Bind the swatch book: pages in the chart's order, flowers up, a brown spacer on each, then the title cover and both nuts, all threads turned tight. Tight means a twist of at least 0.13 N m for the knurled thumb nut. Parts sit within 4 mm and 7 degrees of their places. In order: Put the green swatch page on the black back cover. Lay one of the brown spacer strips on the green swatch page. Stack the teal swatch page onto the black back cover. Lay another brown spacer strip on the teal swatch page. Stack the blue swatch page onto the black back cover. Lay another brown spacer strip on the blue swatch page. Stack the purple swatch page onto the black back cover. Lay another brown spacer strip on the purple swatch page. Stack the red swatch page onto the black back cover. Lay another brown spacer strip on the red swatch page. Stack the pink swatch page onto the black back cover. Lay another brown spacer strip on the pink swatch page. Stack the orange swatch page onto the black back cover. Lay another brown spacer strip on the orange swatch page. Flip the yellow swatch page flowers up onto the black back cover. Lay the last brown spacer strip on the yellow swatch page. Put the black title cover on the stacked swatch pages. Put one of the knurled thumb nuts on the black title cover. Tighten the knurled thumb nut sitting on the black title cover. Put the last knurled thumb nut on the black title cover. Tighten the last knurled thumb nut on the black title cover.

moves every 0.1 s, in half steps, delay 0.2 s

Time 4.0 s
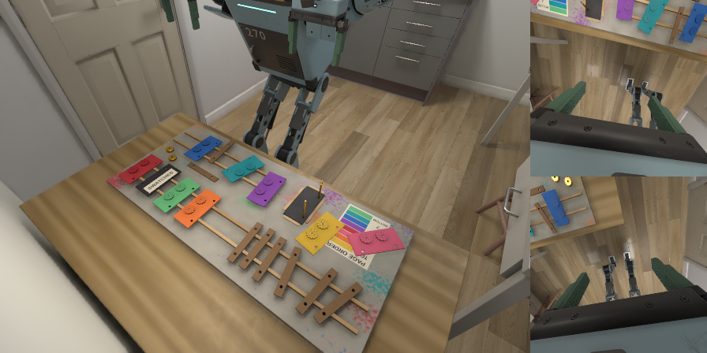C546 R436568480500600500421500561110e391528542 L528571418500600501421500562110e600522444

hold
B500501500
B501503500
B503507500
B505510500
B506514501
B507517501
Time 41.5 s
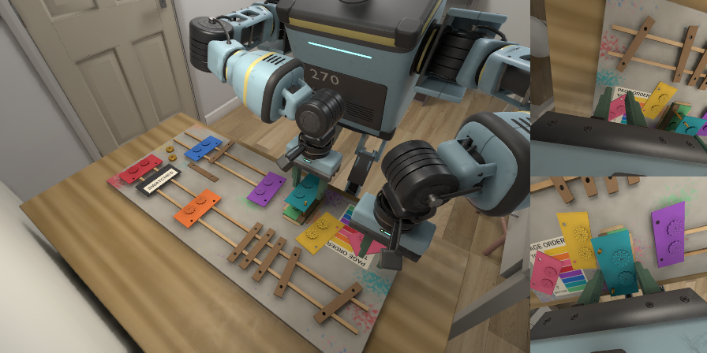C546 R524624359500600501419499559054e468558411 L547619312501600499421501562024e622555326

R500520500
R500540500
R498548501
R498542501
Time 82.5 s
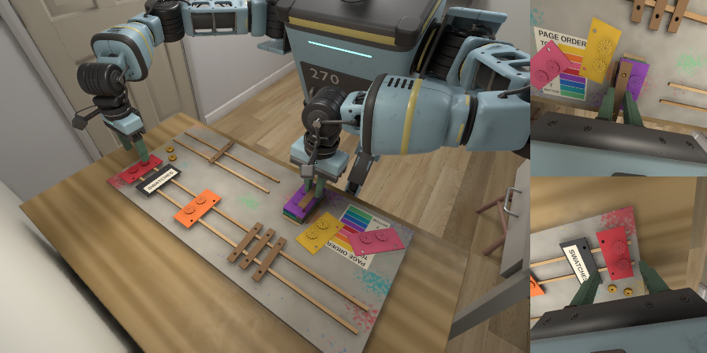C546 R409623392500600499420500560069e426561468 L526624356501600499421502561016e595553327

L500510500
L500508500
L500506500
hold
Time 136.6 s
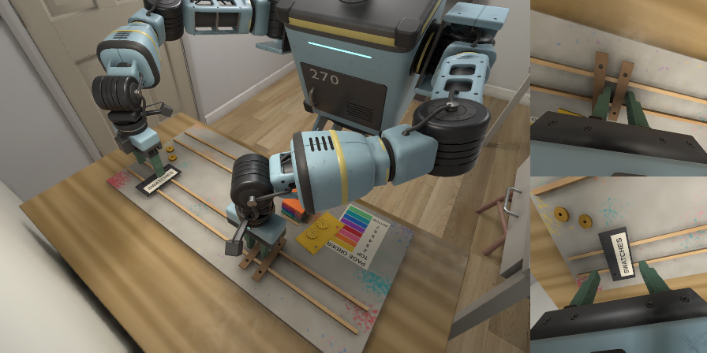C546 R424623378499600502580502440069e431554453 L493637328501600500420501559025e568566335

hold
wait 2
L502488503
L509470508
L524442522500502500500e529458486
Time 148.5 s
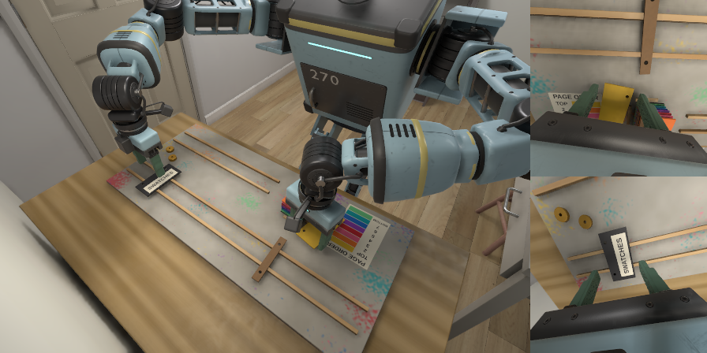C546 R424623378499600502580502440069e431554453 L521636334500600500434500575070e596560326

L500508500
hold
hold
L500500500500500500480
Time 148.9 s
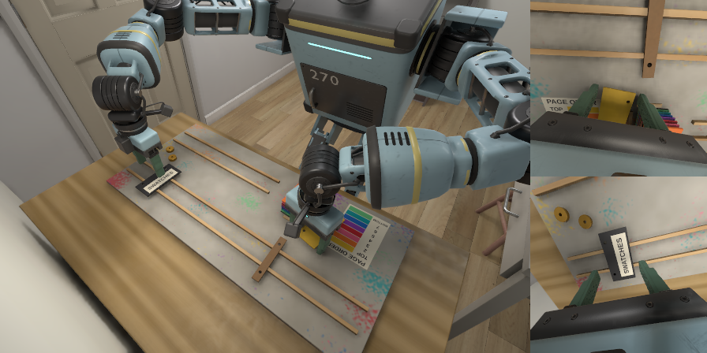C546 R424623378499600502580502440069e431554453 L521638334500600500434500575070e596562326

hold
hold
hold
hold
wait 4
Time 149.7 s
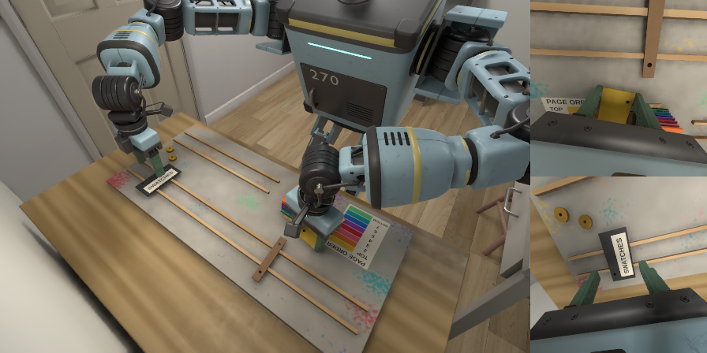C546 R424623378499600502580502440069e431554453 L521638334500600500434500575055e596562326

L500500500500500500494
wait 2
R500484500500500500505 L500484500
R500462500 L500464500
R502428499 L500432500
R503402500499498498500 L500406503501500502500
R510390500496488495500 L494386509507498510500e521448502
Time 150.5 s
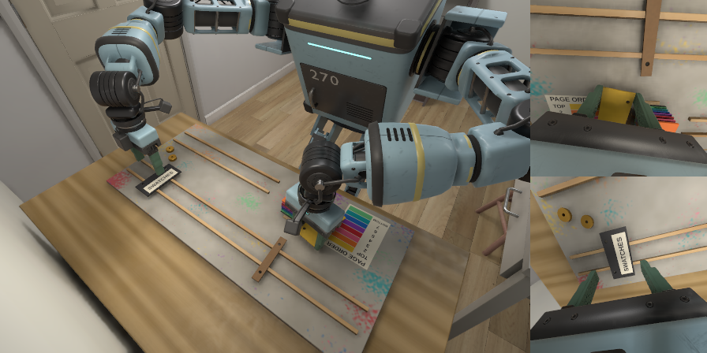C546 R424620378499600502580502440074e431553453 L521635334500600500434500575055e596560326

R520398500493476490500 L487380520516498518500
R536424498485458484500 L474380532528496534500
R549454499477442480500 L464390542537492547500
R557478500470434480500 L457412549546492555500e558522494
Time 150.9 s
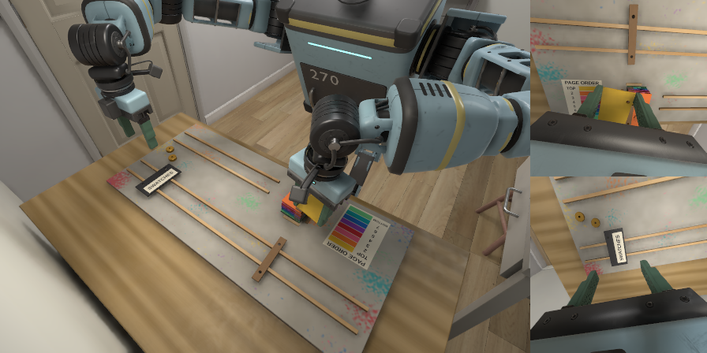C546 R427595378504600497587495451074e432544457 L519608337489599508434487574055e604550326

R560492500464432479500 L455438553550492560500
R563500501461432482500e483530540 L455464553553492561500
R562498499459432485500e485532541 L455480553554492559500
R562496499454434489500e486536538 L457486552554494559500
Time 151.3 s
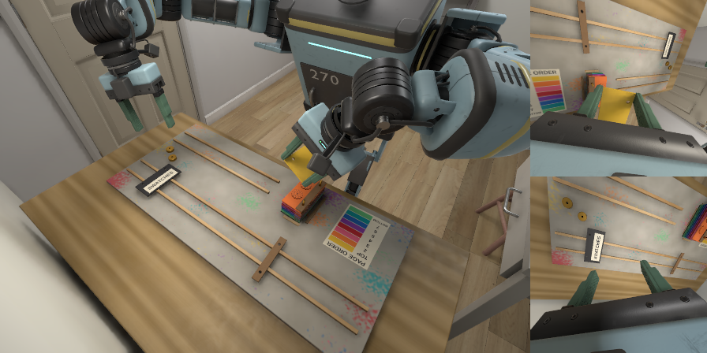C546 R440591378524595481597476502074e428549467 L510591348450578537445439557055e616559325

R560496500450436490500e486538538 L460486550554496559500
R560496500445438493500 L465486544551496555500
R560496500443442497500 L470490537545496547500
R560492500440444500500 L479492526534498535500
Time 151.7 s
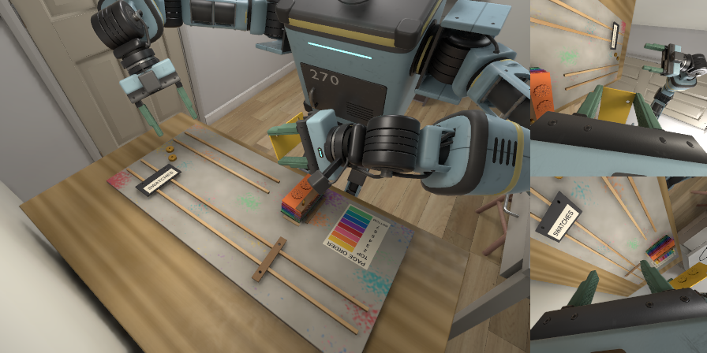C546 R453590378544583466581479555074e426557475 L501587359424531558478405522055e620581326

R560494503437448502500 L488498517521500522500
R560494503434452505500 L494500509510500510500
R560494503432456506500 L498500504
R558492501430460507500
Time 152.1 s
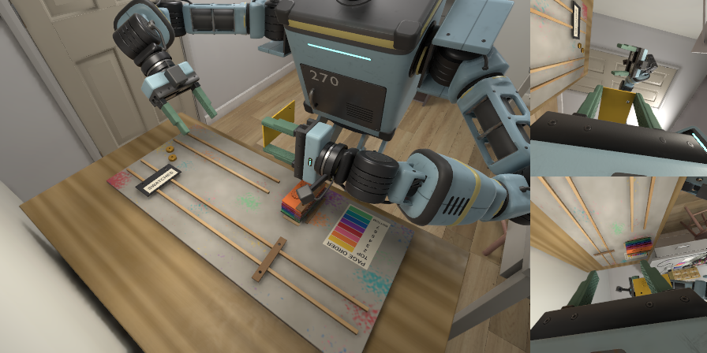C546 R465589379558567454555508583074e425564480 L497585364420502560499400502055e618595330

R558492501428464511500e504544522
R557492503425468513500e507546520
R558492504424472515500e509554516
R558494504424478515500e511560512
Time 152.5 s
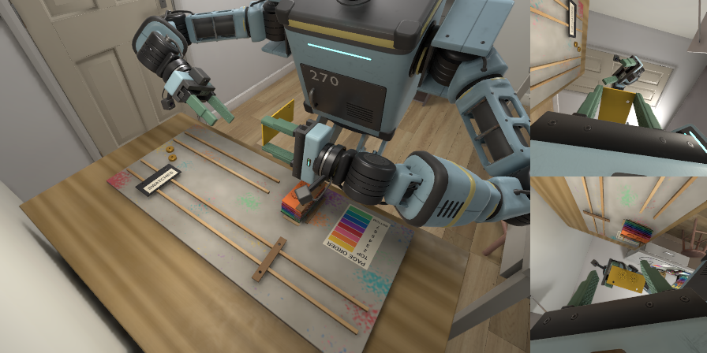C546 R477587379571544445528555579074e425575485 L497585364420500560500400500055e618596330

R558492504424482515500
R552490503426488515500
R545494504434492512500
R534496505452496509500
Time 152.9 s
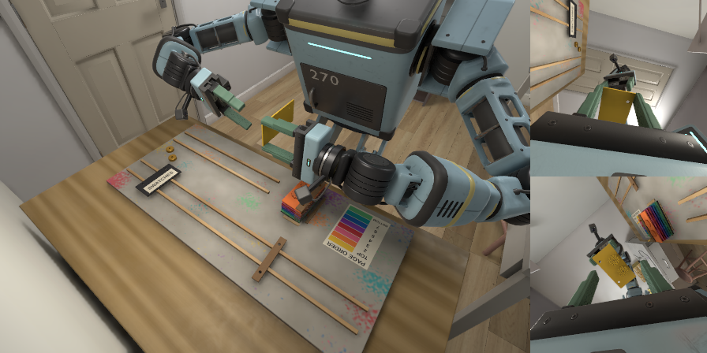C546 R491585381578515439507594532074e429591488 L497585364420500560500400500055e618596330

R520496503470498507500
R508498501485500504500
R503500500
hold
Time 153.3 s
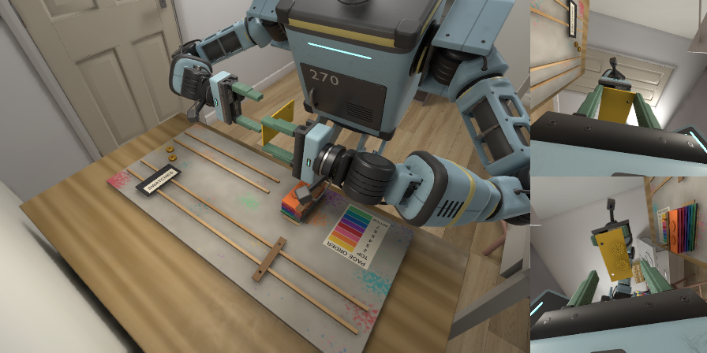C546 R497584381579500438501600501074e432600488 L497585364420500560500400500055e618596330

hold
hold
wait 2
R511498484500498500500
R523496470500494500500
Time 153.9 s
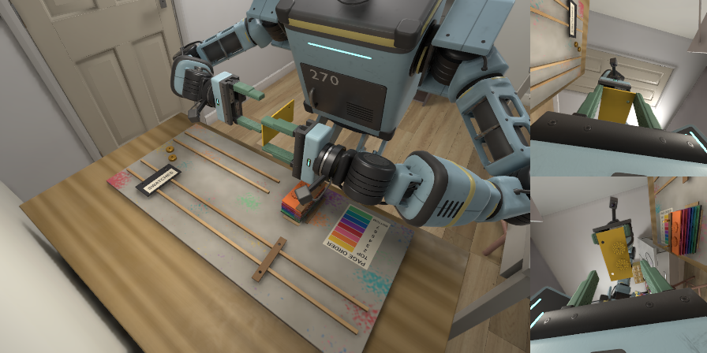C546 R497584381578499438501600500074e432600488 L497585364420500560500400500055e618596330

R528496464497494500500
R525496466497496500500
R519498476
R516500485
